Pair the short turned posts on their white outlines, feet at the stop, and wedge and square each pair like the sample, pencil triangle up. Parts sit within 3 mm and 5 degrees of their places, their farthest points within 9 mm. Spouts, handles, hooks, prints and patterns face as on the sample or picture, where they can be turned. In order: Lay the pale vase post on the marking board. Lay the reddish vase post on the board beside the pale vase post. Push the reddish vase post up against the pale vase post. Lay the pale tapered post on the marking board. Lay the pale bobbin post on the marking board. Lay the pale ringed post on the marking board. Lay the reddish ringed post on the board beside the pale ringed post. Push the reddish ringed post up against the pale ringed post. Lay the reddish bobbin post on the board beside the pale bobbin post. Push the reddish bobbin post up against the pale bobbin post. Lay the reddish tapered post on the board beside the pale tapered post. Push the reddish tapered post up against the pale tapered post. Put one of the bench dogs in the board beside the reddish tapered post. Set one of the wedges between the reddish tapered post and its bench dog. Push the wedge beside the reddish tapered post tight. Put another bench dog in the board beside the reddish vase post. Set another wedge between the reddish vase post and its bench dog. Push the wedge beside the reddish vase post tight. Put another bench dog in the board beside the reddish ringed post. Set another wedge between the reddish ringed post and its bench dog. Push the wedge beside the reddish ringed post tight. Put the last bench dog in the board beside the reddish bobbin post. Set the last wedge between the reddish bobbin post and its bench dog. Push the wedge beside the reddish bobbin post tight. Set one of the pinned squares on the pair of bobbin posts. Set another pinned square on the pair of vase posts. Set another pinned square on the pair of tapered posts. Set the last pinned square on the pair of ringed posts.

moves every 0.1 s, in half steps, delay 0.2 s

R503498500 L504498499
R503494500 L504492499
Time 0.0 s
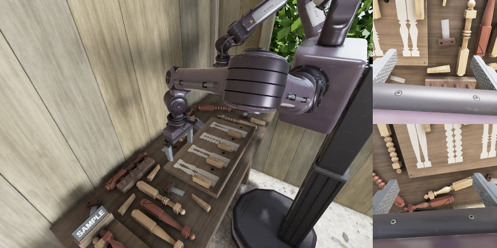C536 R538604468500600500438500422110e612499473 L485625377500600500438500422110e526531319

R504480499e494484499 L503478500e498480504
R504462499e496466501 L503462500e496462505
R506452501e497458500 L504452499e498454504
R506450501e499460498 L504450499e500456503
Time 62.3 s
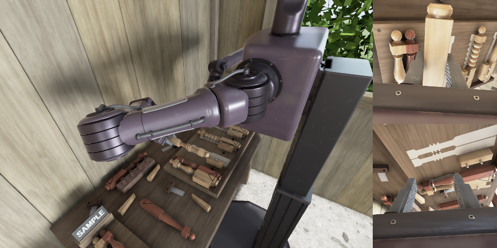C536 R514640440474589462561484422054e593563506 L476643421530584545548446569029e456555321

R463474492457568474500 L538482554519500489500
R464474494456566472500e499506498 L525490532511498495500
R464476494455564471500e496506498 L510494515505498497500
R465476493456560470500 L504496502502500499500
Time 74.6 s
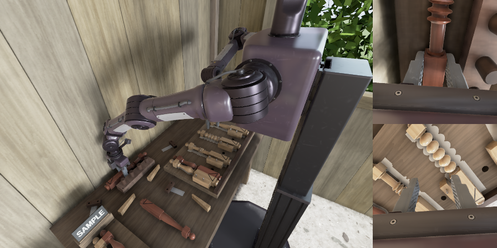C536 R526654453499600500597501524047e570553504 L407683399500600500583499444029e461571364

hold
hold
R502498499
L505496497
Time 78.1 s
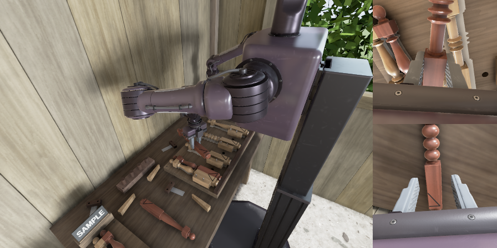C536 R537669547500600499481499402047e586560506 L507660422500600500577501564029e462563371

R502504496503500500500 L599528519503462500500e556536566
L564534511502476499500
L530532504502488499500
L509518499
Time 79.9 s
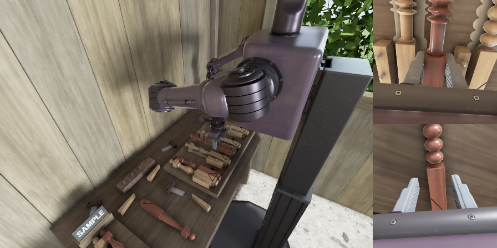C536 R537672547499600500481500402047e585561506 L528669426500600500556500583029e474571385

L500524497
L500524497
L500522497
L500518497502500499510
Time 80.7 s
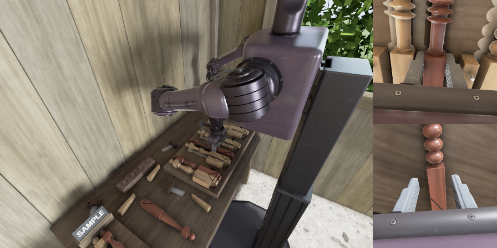C536 R537672547499600500481500402047e585561506 L528676426500600500556500583031e475574385

hold
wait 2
L500484497
L502468499
L504458502
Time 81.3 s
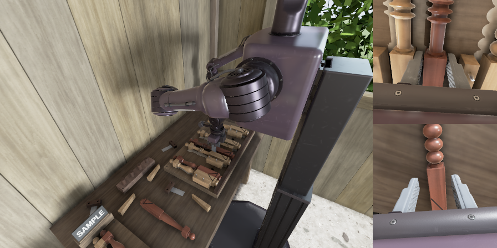C536 R537672547499600500481500402047e585561506 L528676426500600500556500583034e475574385

L506460505498500501466
L513474515
L519492523500502500500
L517506520
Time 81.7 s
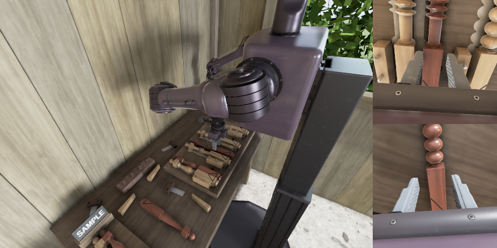C536 R537672547499600500481500402047e585561506 L529668427500600499556501583034e475571387

L511512512
L505508504
hold
hold
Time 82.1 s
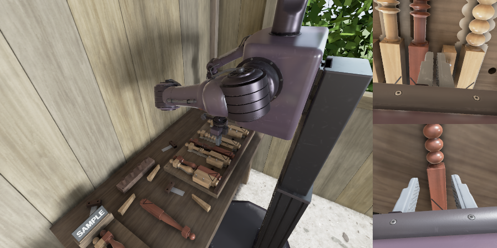C536 R537672548499600500481500402047e585561506 L532669432500600499556501583000e479572390

L500500497
L500510497
L500520497
L499526496
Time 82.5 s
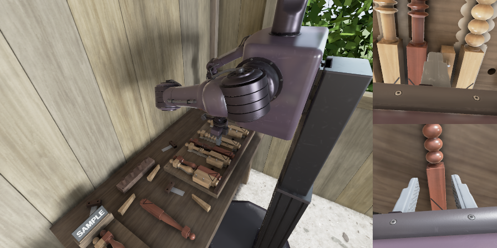C536 R537672547499600500481500402047e585561506 L532670432500600499556501583000e479572390

L497524492
L495514489
L492504486
L492500481
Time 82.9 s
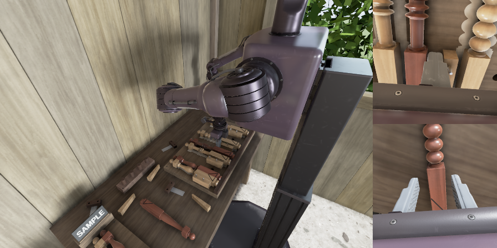C536 R537672548499600500481500402047e585561506 L531675431500600499556501583000e479575389

L489500481
L490498483
L491498484
L491498484
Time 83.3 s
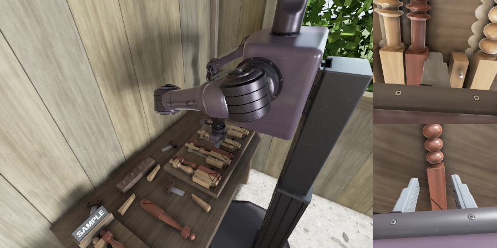C536 R537672547499600500481500402047e585561506 L529675428500600499556501583000e477575386

L491498484
hold
hold
R501510494 L504498502
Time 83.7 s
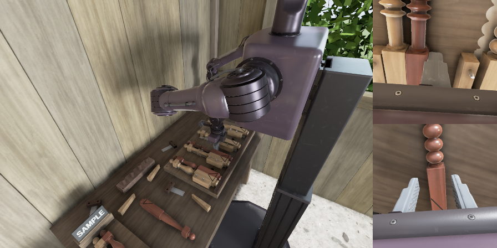C536 R537672547499600500481500402047e585561506 L527675425500600500556500583000e475574385

R500524493 L507496507
R500534493 L509482509
R499536496 L506466505e497478510
R502532496 L502456499501496502500
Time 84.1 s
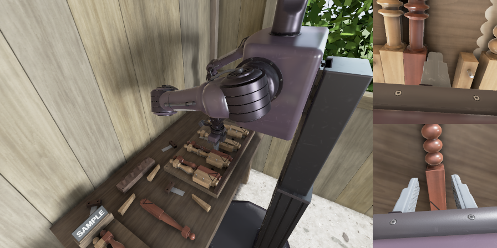C536 R537676547499600500481500402047e583564505 L528674426500600499556501583000e476574386

R502524496502500499460 L496454491501490502500
R502512496502500499460 L476464470500470500500e472466481
R502502496500500500460 L458476447500446500540e454468456
L442486428502424499540e446492423
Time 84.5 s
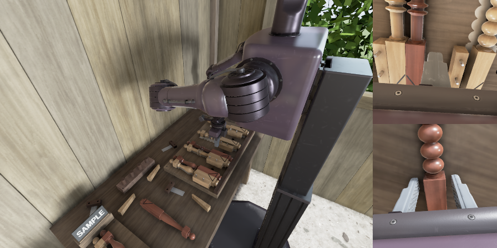C536 R537683547500600500481500402047e580568504 L528665426499600500551500586000e472567385

R499496496500500500468 L433492415502412499540e443502398
L428496409500406500540e449502386
L428500409500404500540e459498380
L431500409500406500534
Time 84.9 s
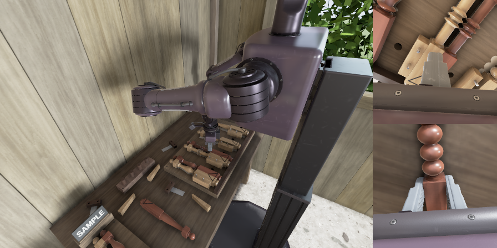C536 R537683547500600500481500402029e580568504 L514662410500600501493499600006e460566363

L429498410500406500500
L429498410500404500500
L429500410500406500500
L429500410500406500500
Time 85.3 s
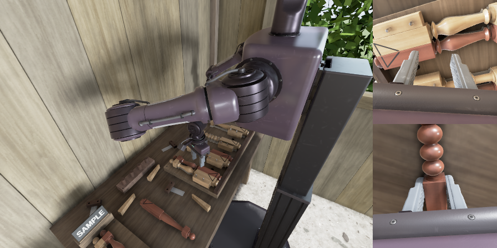C536 R537683547500600500481500402029e580568504 L500662393500600500434499576047e455565341

L427500410500406500500e534472378
L427500410500406500500
L428500411500406500500
L429502410500406500500
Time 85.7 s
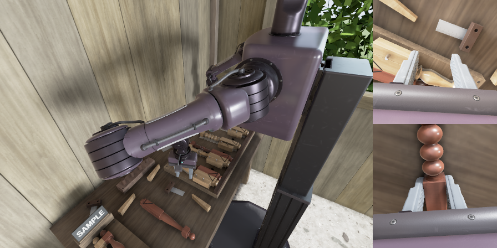C536 R537683547500600500481500402029e580569504 L482662371500600500400500503047e463559304

L431506412500408500500
L436520420500416500500
L447532435500430500500
L467536460500456500500
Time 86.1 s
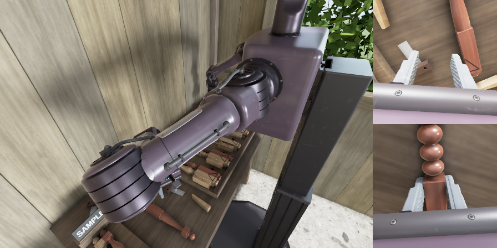C536 R537683547500600500481500402029e580569504 L466664351500600500423500436047e475555287

L486532480498480501500
L497518492
hold
hold
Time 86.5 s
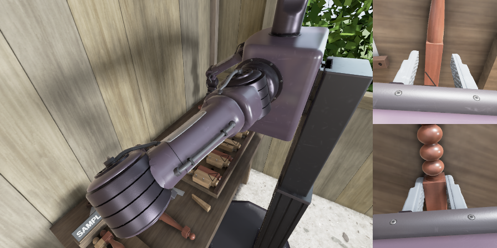C536 R537683547500600500481500402029e580569504 L459671343500600499445500417047e475556287

hold
R502478496
R501456494500496500500
R502428482500486500500
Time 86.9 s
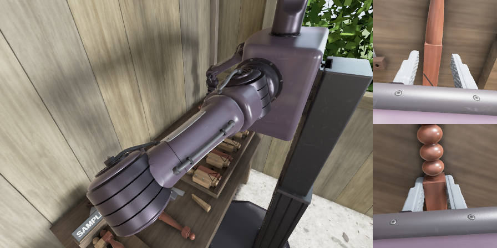C536 R537683547500600500481500402029e580569504 L460671343500600499444499417047e475556287

R506406464500472500500
R510412434500446500500
R514434405499424498500e558452503
R514462388499410498500
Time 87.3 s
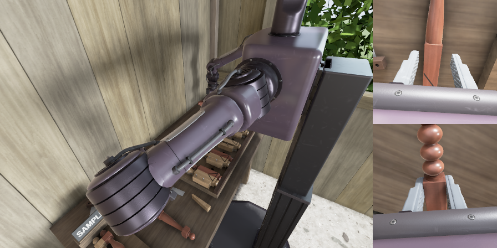C536 R537666541500600501497501400029e594556507 L459671344500600499444499417047e475556287

R512484381500402500500
R514498380500400500500
R514500380499402498500
R515500379499400498500
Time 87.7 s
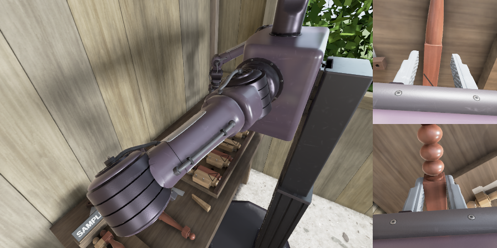C536 R540659517500600501563501423029e604552506 L460671343500600499444499417047e475556287

R515498379500400500500e493498500
R515498379500402500500e481494504
R514500380499402498500e466500507
R514502380499400498500e451506507 L502500499
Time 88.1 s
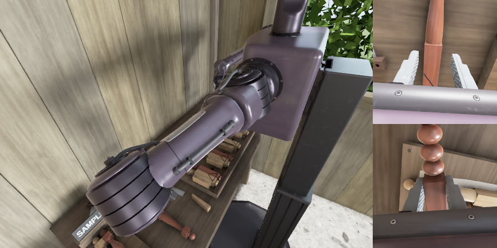C536 R543659490500600501599500488029e604551506 L460671344500600499444499417047e475556287

R513506383500402500500e439510507
R512516391500410500500e426520503
R514526405499422498500e419526496
R509532437497450500500e448532492
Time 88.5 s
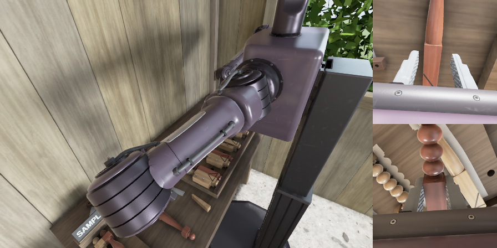C536 R545660467500600501585500553029e595553507 L459671343500600499444499417047e475556287

R505532472498476501500e485536493
R504520492
hold
hold
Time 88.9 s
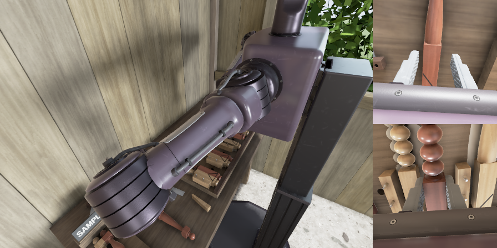C536 R547667452500600500556499583029e583561506 L459672343500600499444499417047e475556287

R500500500500500500500
R500500500
hold
R501508504
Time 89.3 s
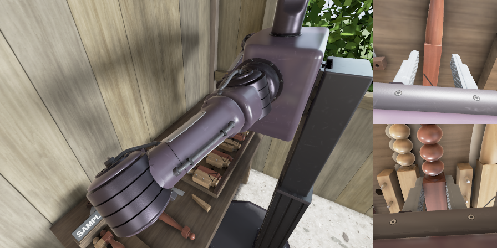C536 R547668452500600500556500583029e583561506 L459671343500600499444499417047e475556287

R497518507
R498526504
R501528502
R503526500
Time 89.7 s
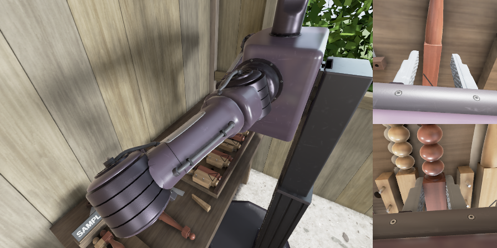C536 R546671453500600500556500583029e582562505 L459671343500600500444499417047e475556287

R502522499501500502510
R503514500501500502505
hold
hold
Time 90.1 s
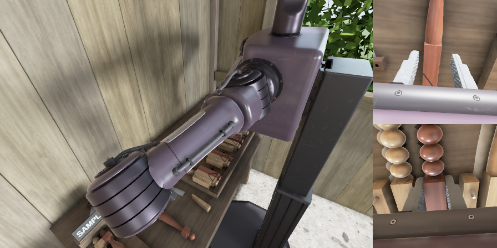C536 R546676453500600501556499583030e581565505 L459671343500600499444499417047e475556287

hold
hold
hold
hold
hold
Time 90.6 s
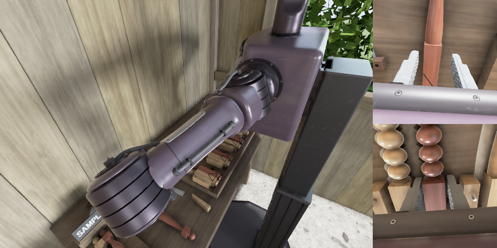C536 R546677453500600501556500583034e582565505 L459671343500600500444499417047e475556287

hold
R501500502
hold
R503500500
R503500500
hold
R503496500
R503484500
R503470500
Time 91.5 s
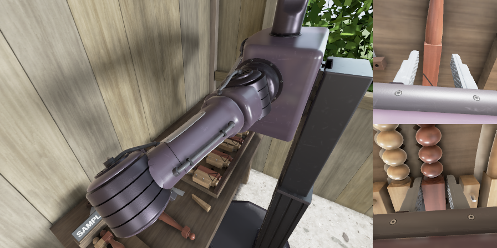C536 R546677454500600501556500583034e582565505 L459671343500600500444499417047e475556287

R504460502
R510460508499500498466
R515474518
R520492525500500500500
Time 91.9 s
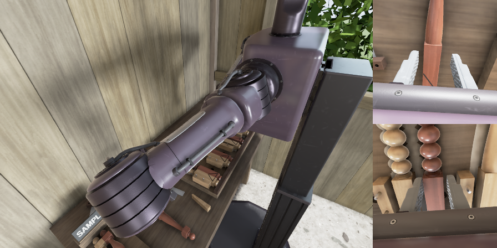C536 R546670454500600501556500583034e585561506 L459671343500600500444499417047e475556287

R519506523
R513512515
R507510507
hold
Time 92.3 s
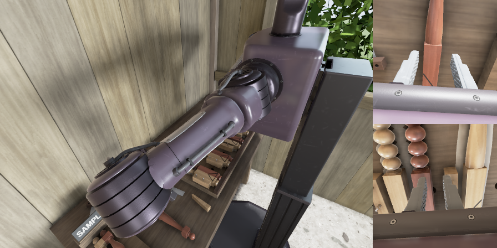C536 R550669459500600500556500583009e592559506 L460671343500600499444499417047e475556287

hold
R502500499
R502510499
R502522499
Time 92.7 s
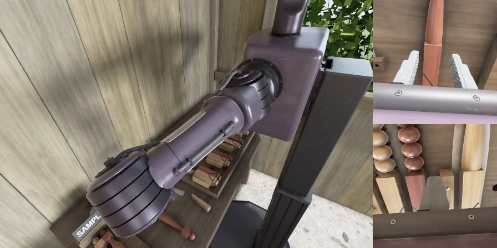C536 R550670459500600500556500583000e592560506 L459671343500600499444499417047e475556287

R500526500e495520496
R500526497e497522495
R496514491e490516497
R492504486
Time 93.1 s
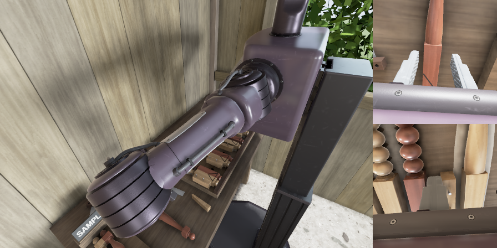C536 R550674459500600501556499583000e591563506 L459671343500600499444499417047e475556287

R492500486
R491500484
R491500484
R492500486
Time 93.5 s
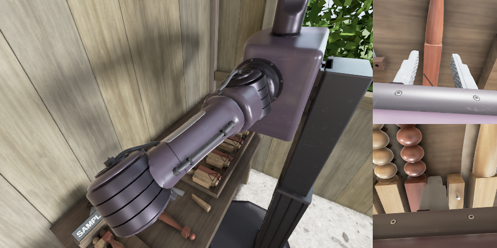C536 R548676456500600501556500583000e587565505 L460671343500600499444499417047e475556287

R494500487
R494498487
R496498491
hold
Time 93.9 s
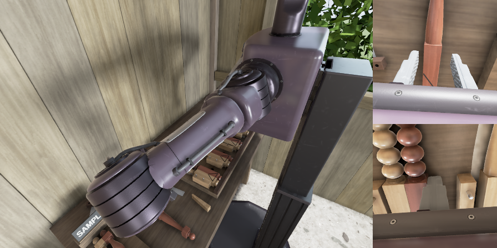C536 R546676453500600501556500583000e584567505 L459671343500600499444499417047e475556287

hold
R506500505 L502512503
R510498510 L503526505503500500500
R511488512 L503536505e484510519
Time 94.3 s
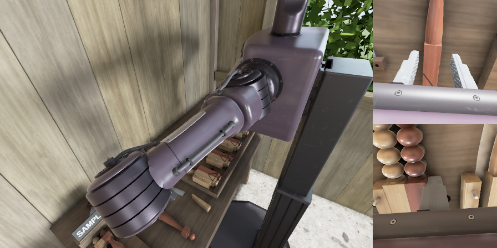C536 R546675453500600501556500583000e584567505 L459672344500600500444499417047e474556287

R509474509 L503540505
R506452505 L501536502
R503438505500502500500 L503528498500500500460
R496440515500512500500 L503514500500500500460
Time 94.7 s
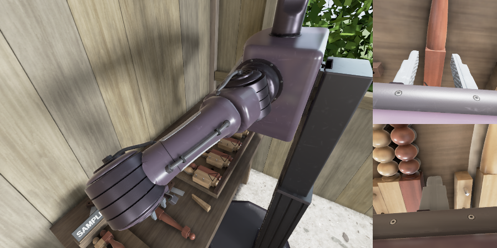C536 R547671455500600500556500583000e588563506 L460680345500600501444500417047e471559291

R487452531500526500500e515468504 L503502500500500500460
R474464557500548500500 L503498500
R466474580500566500500 L502498499500500500460
R460482592500576500500
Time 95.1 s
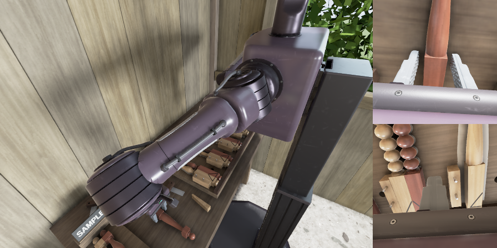C536 R545659460500600500568500574000e593556507 L460683344500600501444500417033e471560292

R456488594500578500500
R459494588500572500500
R467496575500562500500
R478498552500544500500
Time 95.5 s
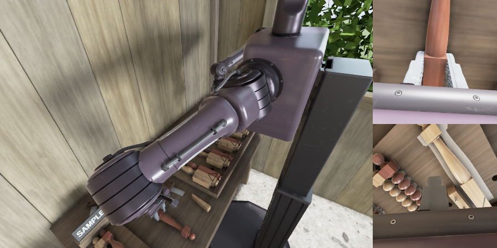C536 R535656480500600500597500525000e596555507 L460683344500600501444500417029e471560292

R486498532501526502500e488494501
R495498513501512502500
R500498503500504500500
hold
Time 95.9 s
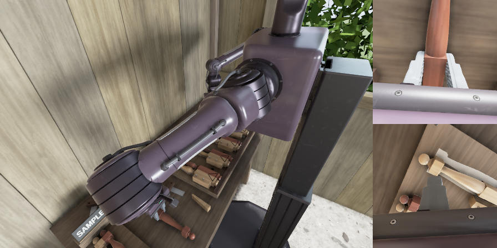C536 R530655491500600500600500495000e595554507 L460683345500600500444500417029e471560292

hold
hold
hold
L503484500
L503466500
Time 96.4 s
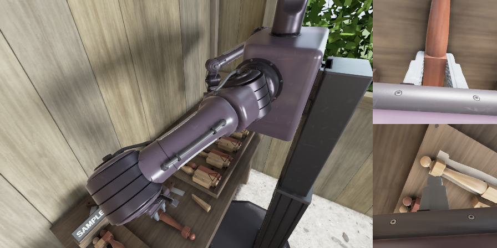C536 R530655491500600500600500494000e595554507 L460683344500600501444500417029e471560292

L500440500
L502418499
L503408500
L503412500
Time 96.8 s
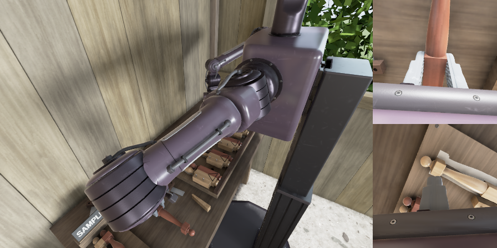C536 R530655491500600500600500495000e595554507 L460671345500600501444500417029e475555287

L502434499
L502458499498500501500
L502480499
hold
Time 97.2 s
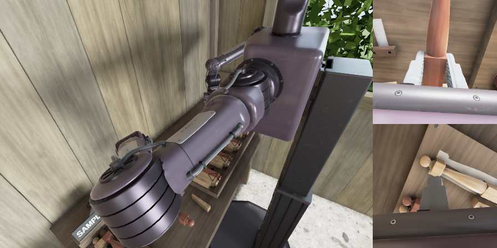C536 R530655491500600500600500495000e595554507 L460656345499600500444500417029e480552282

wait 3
L503498500
L504498502
hold
hold
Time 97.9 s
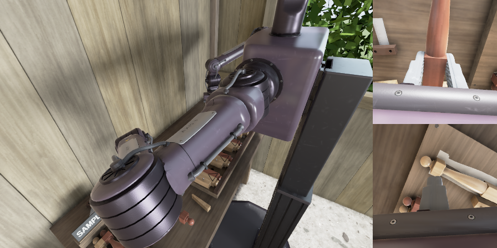C536 R530655491500600500600500495000e595554507 L460655345499600500444500417029e480552282

hold
B499499497
B496496487
B491492472
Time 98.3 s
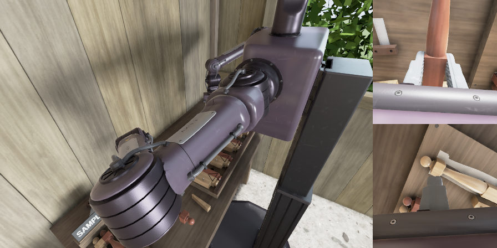C536 R531655491500600500600500494000e595554507 L460655345499600500444500417029e480552282

B486489458
B482485448
B479483439
B477481432
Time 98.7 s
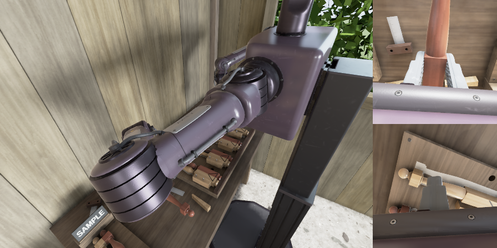C536 R552655496500600500598500483000e618554504 L464656359499600500434500424029e477552294

R502498499 B476481429
B477481430
B478482432
B479484438
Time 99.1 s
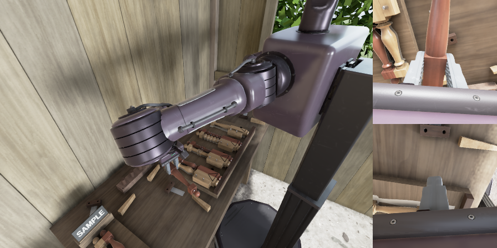C536 R592655499500600500592500462000e658554492 L477655384499600500420500440029e475552318

B482486448
B486488459
B491492471
B496496485
